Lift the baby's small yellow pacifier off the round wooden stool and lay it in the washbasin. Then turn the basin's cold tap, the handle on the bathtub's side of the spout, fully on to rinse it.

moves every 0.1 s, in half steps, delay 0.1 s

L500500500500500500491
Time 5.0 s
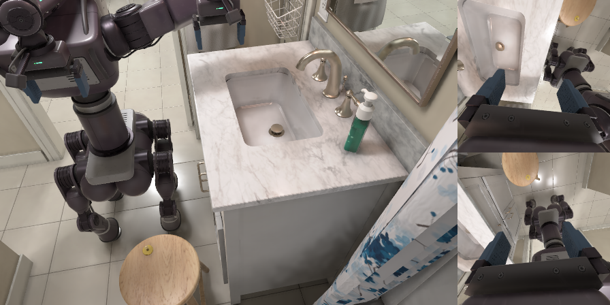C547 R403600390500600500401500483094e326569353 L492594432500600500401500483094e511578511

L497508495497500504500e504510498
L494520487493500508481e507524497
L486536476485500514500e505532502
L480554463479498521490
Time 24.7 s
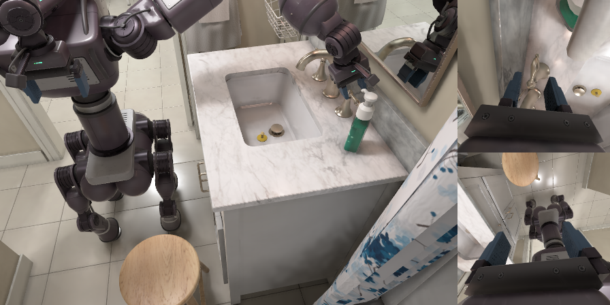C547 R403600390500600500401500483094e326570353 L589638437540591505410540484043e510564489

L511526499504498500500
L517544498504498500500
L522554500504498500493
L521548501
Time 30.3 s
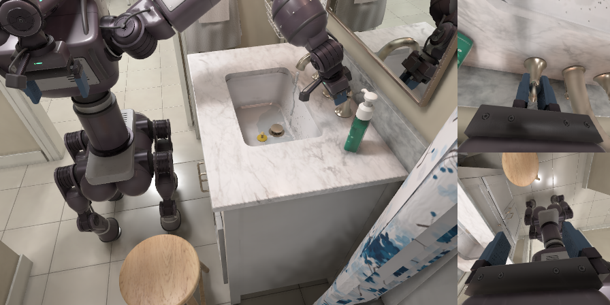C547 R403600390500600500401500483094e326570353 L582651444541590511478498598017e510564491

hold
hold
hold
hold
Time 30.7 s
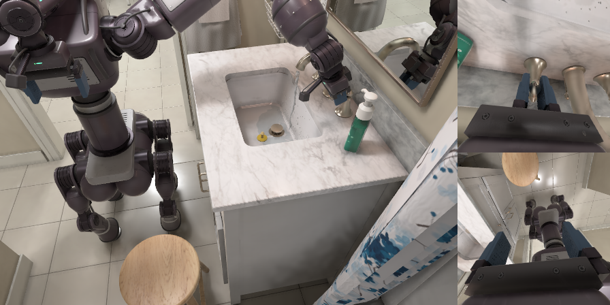C547 R403600390500600500401500483094e326570353 L582651444541590511478498598017e510564491

hold
hold
hold
hold
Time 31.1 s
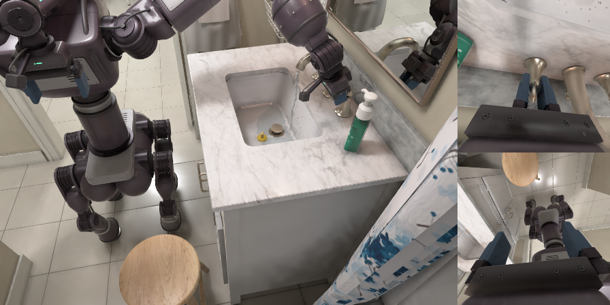C547 R403600390500600500401500483094e326570353 L582651444541590511478498598017e510564491

hold
hold
hold
hold
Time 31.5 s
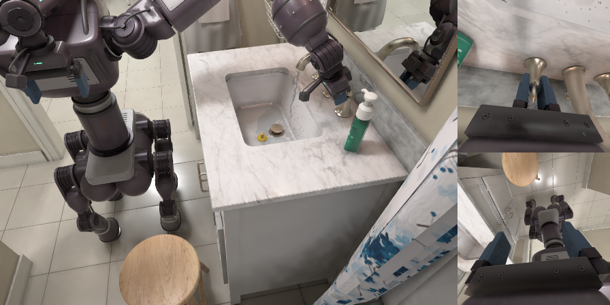C547 R403600390500600500401500483094e326570353 L582651444541590511478498598017e510564491

hold
hold
hold
hold
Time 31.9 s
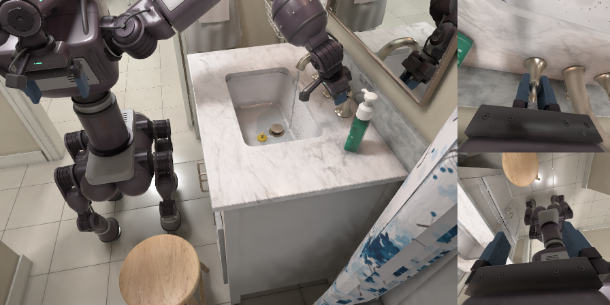C547 R403600390500600500401500483094e326570353 L582651444541590511478498598017e510564491

hold
hold
hold
hold
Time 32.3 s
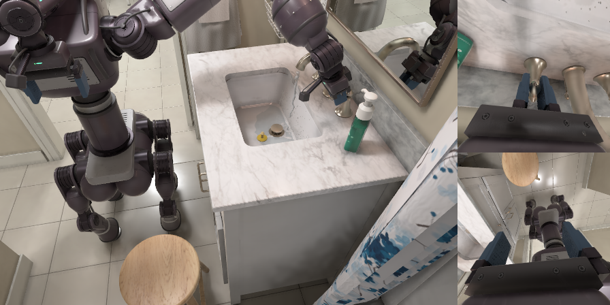C547 R403600390500600500401500483094e326570353 L582651444541590511478498598017e510564491

hold
hold
hold
hold
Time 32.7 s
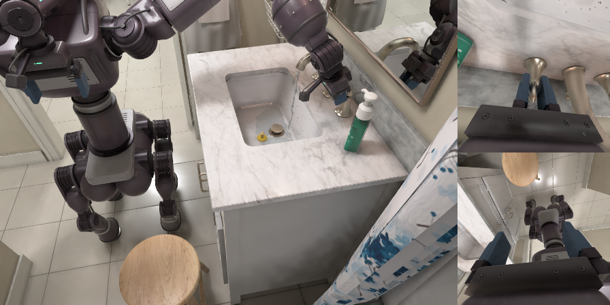C547 R403600390500600500401500483094e326570353 L582651444541590511478498598017e510564491

L497504512503502501525
hold
hold
hold
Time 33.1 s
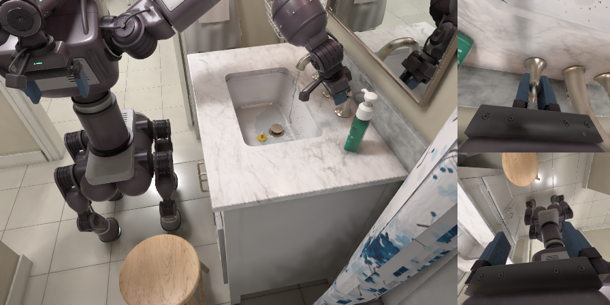C547 R403600390500600500401500483094e326570353 L582651444541590511479497598020e510564491

hold
L500500500502500499500
L496494497
L488478494
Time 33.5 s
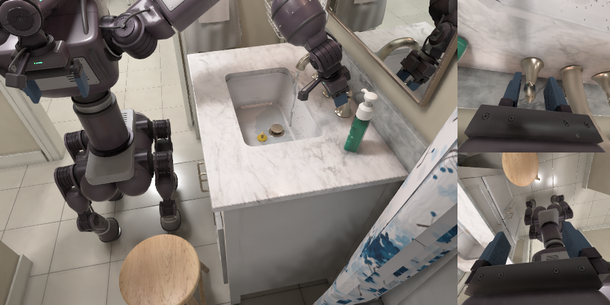C547 R403600390500600500401500483094e326570353 L582651445541590512479496598042e509564491

L474458488500500500514
L456436477
L442428464
L433432454e481486525
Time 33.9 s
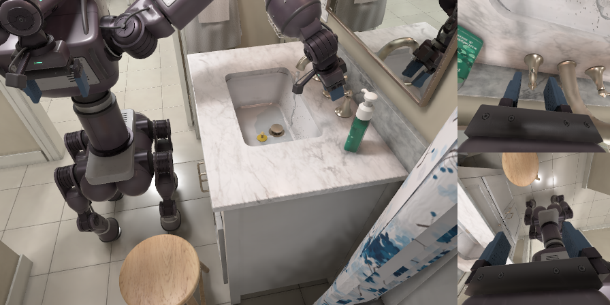C547 R403600390500600500401500483094e326570353 L575641442542590513479496598043e506560495

L438448455
L453466463
L473482476
L488492490498500501500
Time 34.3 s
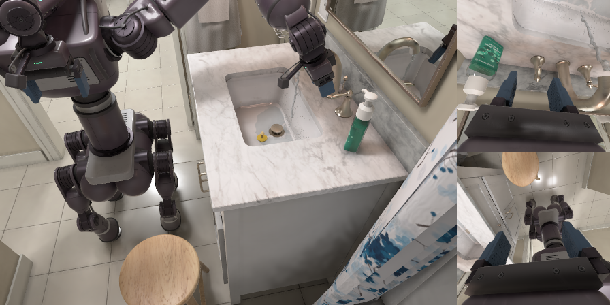C547 R403600390500600500401500483094e326570353 L563631433542590513479496598056e503558498

hold
L500500500
hold
hold
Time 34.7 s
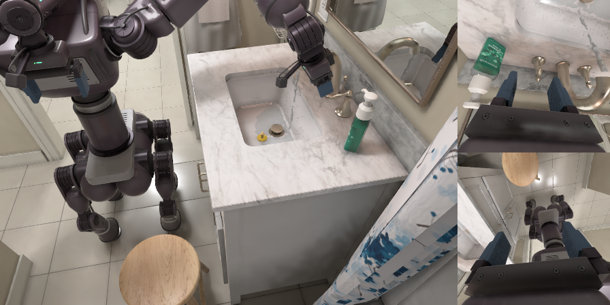C547 R403600390500600500401500483094e326570353 L562630433542590512479497598056e503557498

hold
hold
hold
hold
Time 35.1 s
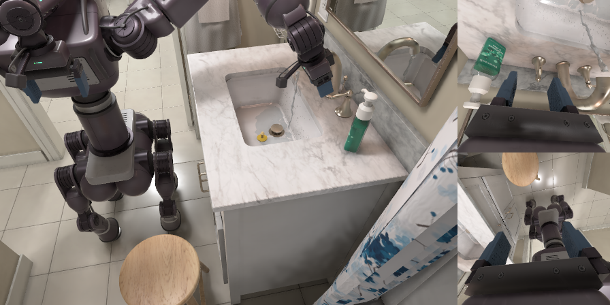C547 R403600390500600500401500483094e326570353 L562630433541590512479497598056e503558498

hold
hold
hold
hold
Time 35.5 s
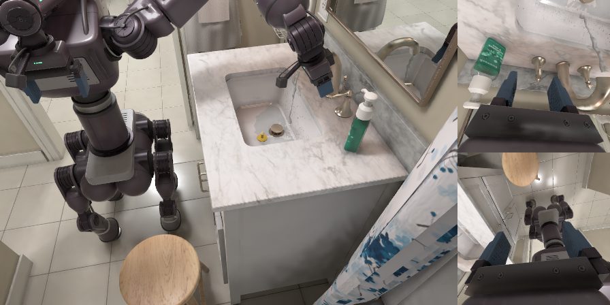C547 R403600390500600500401500483094e326570353 L562630433541590512479497598056e503558498

hold
hold
hold
hold
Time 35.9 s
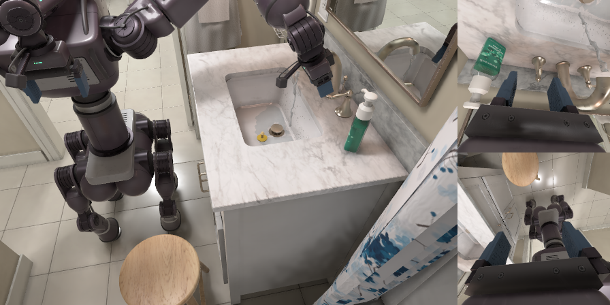C547 R403600390500600500401500483094e326570353 L562630433541590512479497598056e503558498

hold
hold
hold
hold
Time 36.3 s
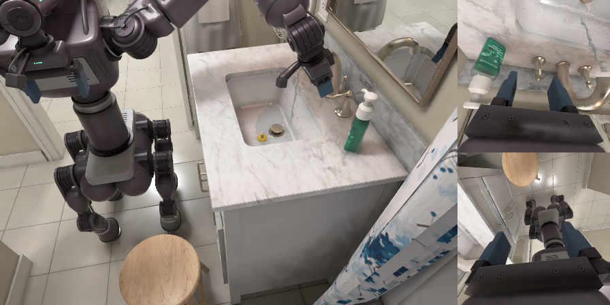C547 R403600390500600500401500483094e326570353 L562630433541590512479497598056e503558498

done
